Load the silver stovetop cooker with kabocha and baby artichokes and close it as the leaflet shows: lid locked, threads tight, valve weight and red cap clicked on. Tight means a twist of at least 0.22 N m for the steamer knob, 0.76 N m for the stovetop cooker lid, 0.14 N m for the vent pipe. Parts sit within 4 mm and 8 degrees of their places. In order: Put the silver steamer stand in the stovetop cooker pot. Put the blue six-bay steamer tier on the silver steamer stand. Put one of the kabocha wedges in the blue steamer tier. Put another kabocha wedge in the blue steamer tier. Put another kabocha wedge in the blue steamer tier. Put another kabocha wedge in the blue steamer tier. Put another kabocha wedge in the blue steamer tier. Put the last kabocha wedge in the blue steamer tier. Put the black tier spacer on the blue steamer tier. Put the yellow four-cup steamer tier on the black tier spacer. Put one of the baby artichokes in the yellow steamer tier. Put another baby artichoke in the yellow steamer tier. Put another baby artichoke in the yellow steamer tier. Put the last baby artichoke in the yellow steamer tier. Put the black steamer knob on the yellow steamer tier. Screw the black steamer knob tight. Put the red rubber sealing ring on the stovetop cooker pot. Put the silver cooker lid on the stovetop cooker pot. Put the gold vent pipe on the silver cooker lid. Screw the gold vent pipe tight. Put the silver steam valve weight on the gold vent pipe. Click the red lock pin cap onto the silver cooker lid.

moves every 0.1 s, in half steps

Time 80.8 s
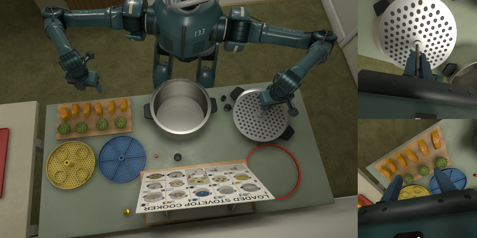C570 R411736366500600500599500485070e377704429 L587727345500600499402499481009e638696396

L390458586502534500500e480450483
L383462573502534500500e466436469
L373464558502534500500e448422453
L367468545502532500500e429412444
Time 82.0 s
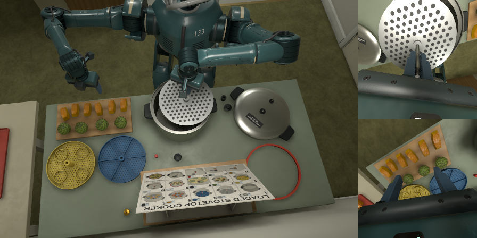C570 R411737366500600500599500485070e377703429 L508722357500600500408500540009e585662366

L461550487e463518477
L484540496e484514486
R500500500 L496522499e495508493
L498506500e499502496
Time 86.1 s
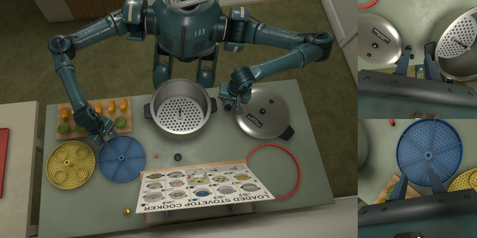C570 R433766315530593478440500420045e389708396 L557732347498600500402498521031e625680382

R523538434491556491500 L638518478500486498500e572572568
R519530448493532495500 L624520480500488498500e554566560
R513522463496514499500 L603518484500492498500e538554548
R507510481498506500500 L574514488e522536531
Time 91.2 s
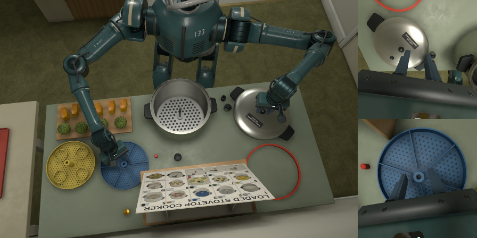C570 R441786295526591467420501440045e401716381 L590737342498600500401498512031e639698397

R500538500
R500522500
hold
R500502500
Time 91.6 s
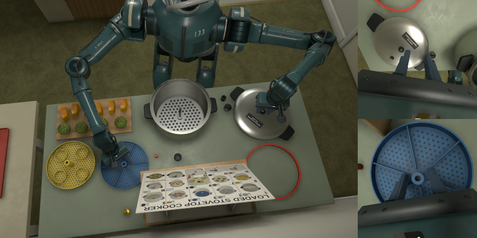C570 R441790295526591466420501440045e402719381 L590737342498600500401498512031e639698397

R500500500500500500470
hold
hold
R500500500
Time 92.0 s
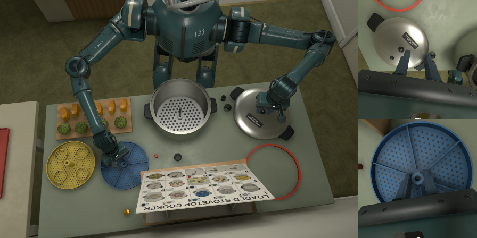C570 R441790295526591466420501440026e402719381 L590737342498600500401498512031e639698397

hold
hold
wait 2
R500478500
R500454500
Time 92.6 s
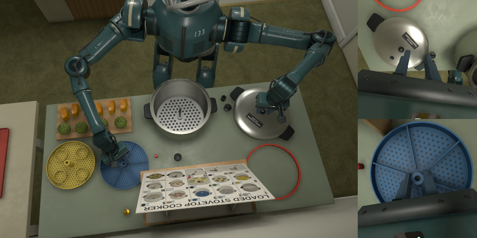C570 R441787295526591467420501440026e402718381 L590737342498600500401498512031e639698397

R500420500
R500402500
R500390500
R500390500e495450507
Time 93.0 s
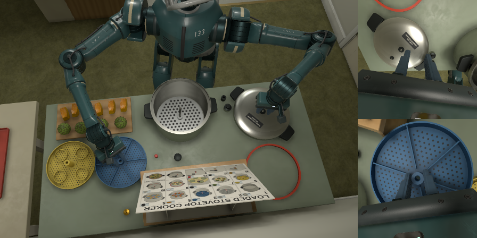C570 R441767295526591466420501440026e400710383 L590737342498600500401498512031e639698397

R500392500e499448506
R502392502e501448506
R511390510498496500500
R524388519498490500500
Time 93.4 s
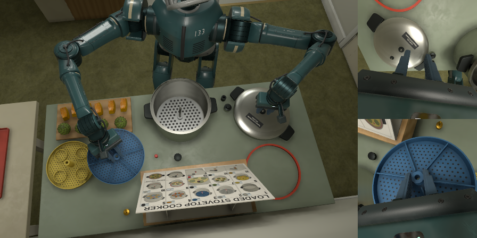C570 R443744297527590467422500438025e400699384 L590737342498600500401498512031e639697397

R548402545500478500500
R572418566500466500500
R588438580500458500500
R595454588500454500500
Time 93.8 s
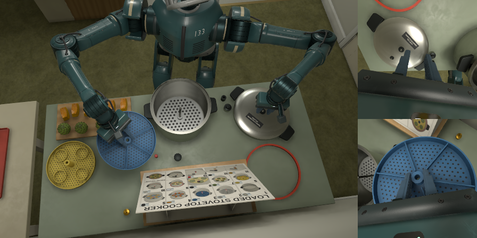C570 R458728311534590474439500420025e399692387 L590737342498600500401498512031e639697397

R601470592500452500500
R602480597500452500500
R602490597502452500500e515486490
R602500597502452500500e522488483
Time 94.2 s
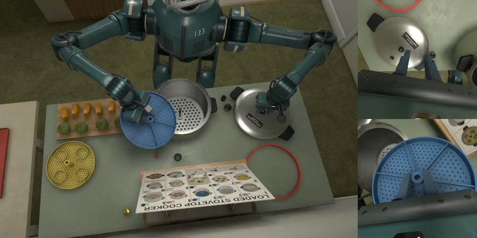C570 R479724331540591487470499405025e401690386 L590737342498600500401498512031e639697397

R602510597502452500500e527492477
R600520594500452500500
R593538587500458498500
R582556578502464498500
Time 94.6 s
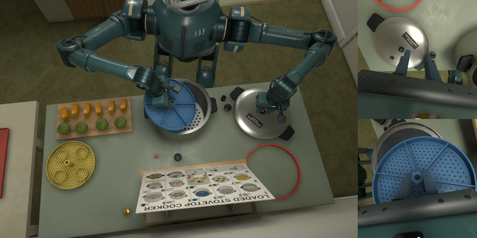C570 R500730350542591500502499400025e408689380 L590737342498600500401498512031e639697397

R557568556502476498500
R532572533500488500500
R512560514
R503542504
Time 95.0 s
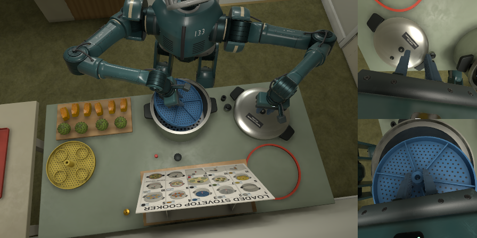C570 R506744356541591504511500401025e412695375 L590737342498600500401498512031e639697397

R500520500
R500506498
hold
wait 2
R502502500
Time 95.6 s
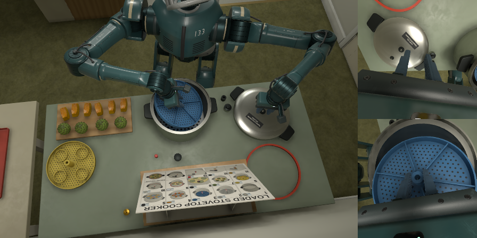C570 R506745356542591504510500401025e412696375 L590737342498600500401498512031e639697397

R502506498502500498500
R502510498
R502510498
R502510500
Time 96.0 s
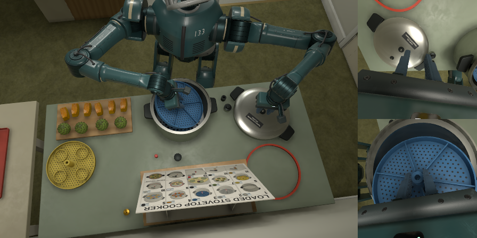C570 R507748356542591505510501401025e412698374 L590737342498600500401498512031e639697397

R500510500e502496500
R500510500
R500510500
R500512500
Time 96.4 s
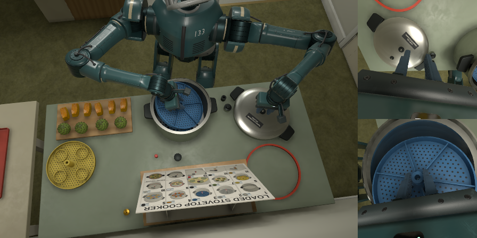C570 R507750356542591505510501401025e412698374 L590737342498600500401498512031e639697397

R500510500
R500510500
R500510500
R500510500
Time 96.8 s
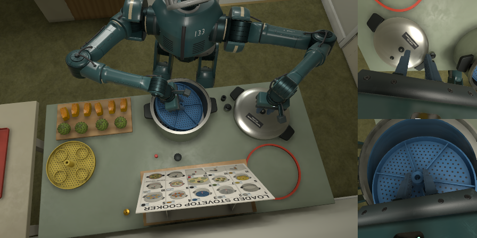C570 R507752356543590505510500401025e412699374 L590737342498600500401498512031e639697397

R498512500
R500500500500500500500
R498498500
hold
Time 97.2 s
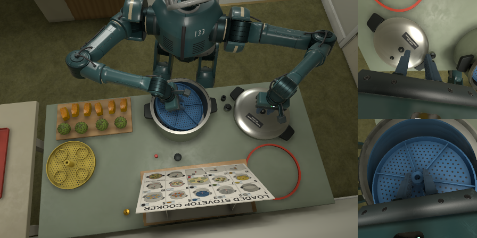C570 R507752356543590505511500401025e412699374 L590737342498600500401498512031e639697397

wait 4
R498502500500500502500
R498504500
R498506500
R498508500
hold
R498506500
hold
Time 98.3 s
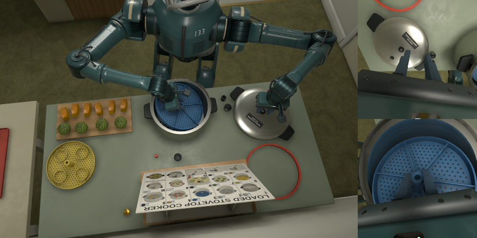C570 R507752356543590504510500401025e412699374 L590737342498600500401498512031e639697397

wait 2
R496506501
R498506502
R500506502
hold
R502506500
hold
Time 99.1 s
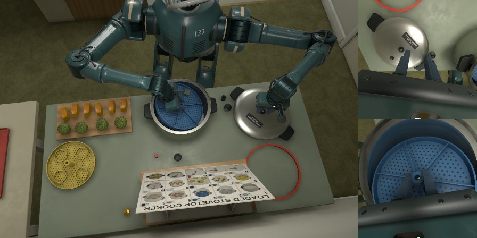C570 R507752356542590504510500401025e412699374 L590737342498600500401498512031e639697397

R500506498
R498506500
hold
R498506502
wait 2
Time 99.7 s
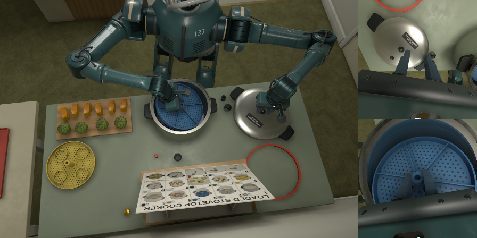C570 R507752356543590504510500401025e412699374 L590737342498600500401498512031e639697397

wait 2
R500508500
R500508500500500500500
R499506504
R498506502
R498506498
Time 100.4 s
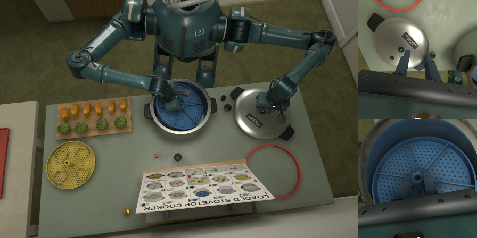C570 R507754356543590504510500401025e412700374 L590737342498600500401498512031e639697397

hold
R500500498
R500504500
R500508500
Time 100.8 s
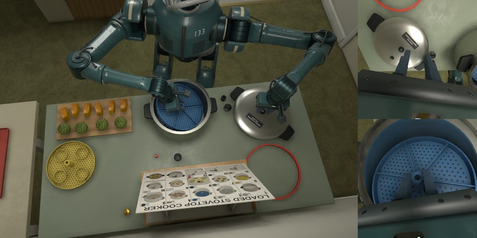C570 R507754355543590504510500401025e412700374 L590737342498600500401498512031e639697397

R500508500
R500508500
R500508500
R500508500
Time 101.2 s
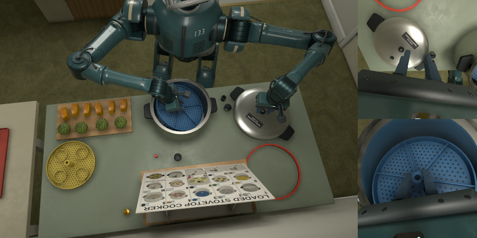C570 R507756355543590504510500401025e412701374 L590737342498600500401498512031e639697397

R500508500
R500510500
hold
R500508500502500502500
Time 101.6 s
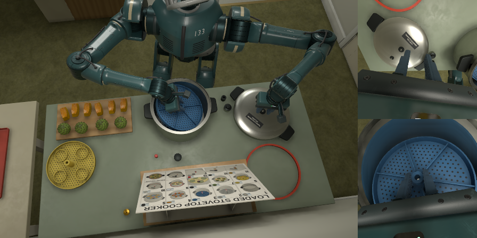C570 R507756356543590504510500401025e412701374 L590737342498600500401498512031e639697397

hold
hold
hold
R500500500500500500500
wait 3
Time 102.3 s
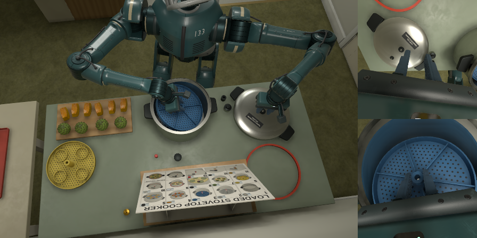C570 R507756356543590505510501401025e412701374 L590737342498600500401498512031e639697397

hold
R500518498500500502500
R500542498
R498576498
R498612498501500504500
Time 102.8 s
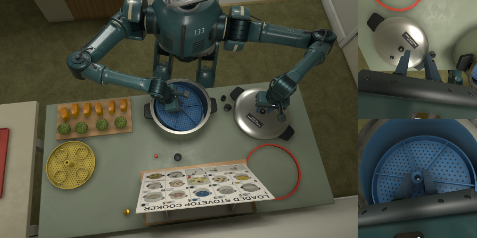C570 R507757355545589503510499401025e411703374 L589736342498600499401499512031e639697397

R501502494502500500500
R507470493500500498500
hold
hold
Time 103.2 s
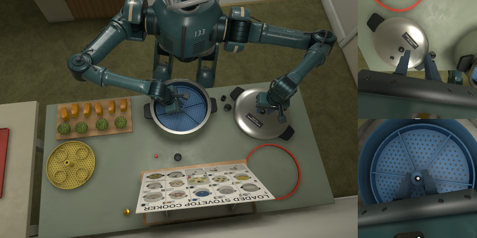C570 R508758355545589504511499401025e411704374 L590737342498600500401498512031e639698397

hold
hold
R500496500500504498500
R500492500501512496500
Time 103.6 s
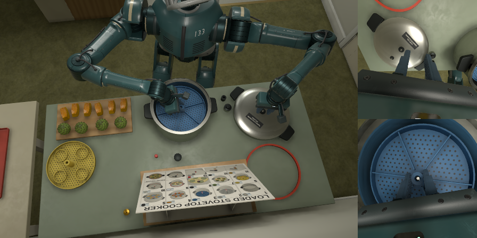C570 R508758354546589504509499400025e411704374 L590737342498600500401498512031e639697397

R500492498501518496500
R500492498503520496500e491486507
R500496498503518496500
R498498498502516498500
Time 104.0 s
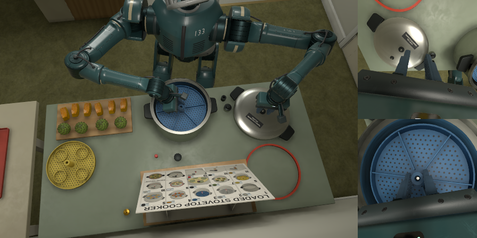C570 R508756354548588498496500400025e409702375 L590737342498600500401498512031e639697397

R498502500500512498500
R500506500
R500510500
R500512500
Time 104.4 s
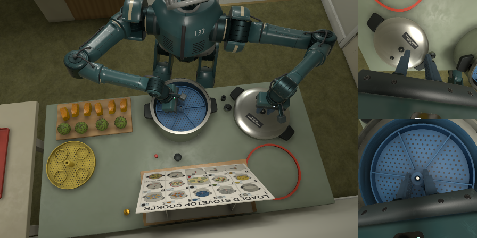C570 R507758354549587496490501400025e409702376 L590737342498600500401498512031e639697397

R500512500
R500512500
R500510500
R500508500
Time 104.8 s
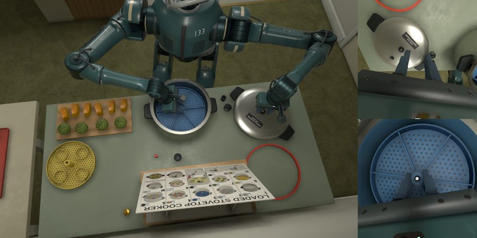C570 R508760354549587496490501400025e409704375 L590737342498600500401498512031e639697397

hold
hold
hold
R500516500
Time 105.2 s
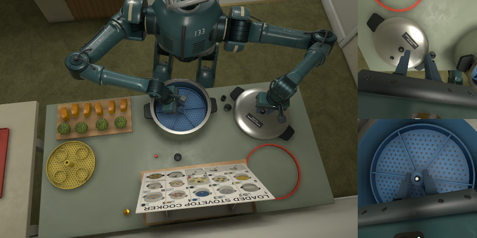C570 R508761354549587496490501400025e409704375 L590737342498600500401498512031e639697397

R498534500
R498546500
R500546502
R499546504
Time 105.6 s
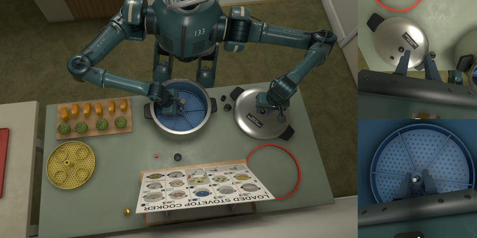C570 R507769354549587496490500400025e409709375 L590737342498600500401498512031e639697397

R497546506
R497546506e506516497
R497544504e506514497
R500536502502500502500e504516497
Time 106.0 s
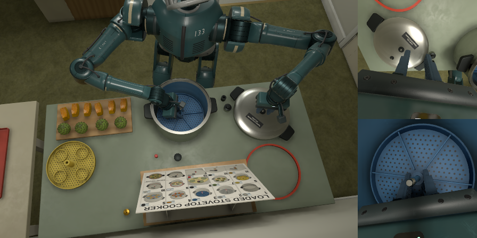C570 R507779354549587496490500400025e410713374 L590737342498600500401498512031e639697397

R500526502
R500518502
R500512500
R500504500
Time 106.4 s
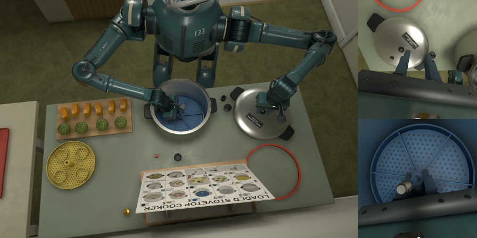C570 R507784355548588496490501400025e411716374 L590737342498600500401498512031e639697397

R500502500500500500512
hold
hold
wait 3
R500502502500500500493
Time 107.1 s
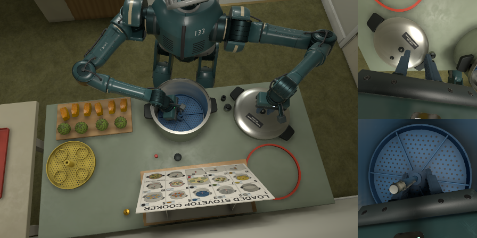C570 R507784354548588496490501400037e411716374 L590737342498600500401498512031e639697397

hold
hold
hold
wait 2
R498482498
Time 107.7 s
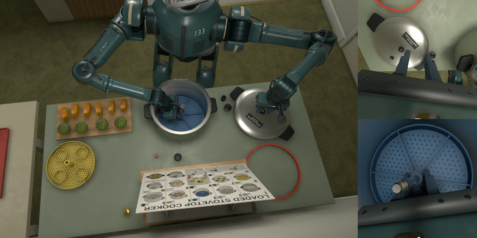C570 R507784355549587496490501400030e411716374 L590737342498600500401498512031e639697397

R498456498
R500424498
R500404500
R500394502
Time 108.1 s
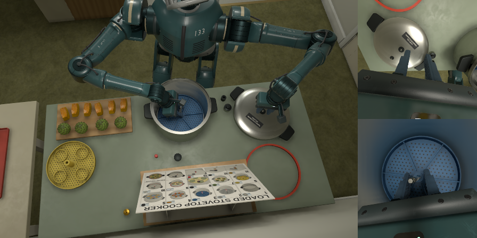C570 R507769355548587496490501400030e409709375 L590737342498600500401498512031e639697397

R500394502e499442508
R500398502e499442510
R496406501500498502512
R473426508499490504500
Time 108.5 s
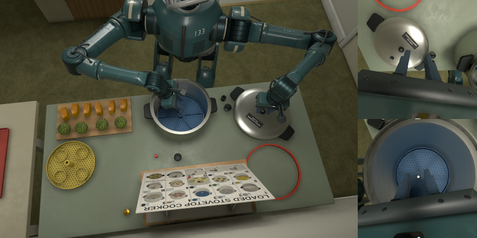C570 R507748355548588496491501400033e408697377 L590737342498600500401498512031e639697397

R443446517501476506500
R412470524500454512500
R393490530497434520500
R381506532495420524500
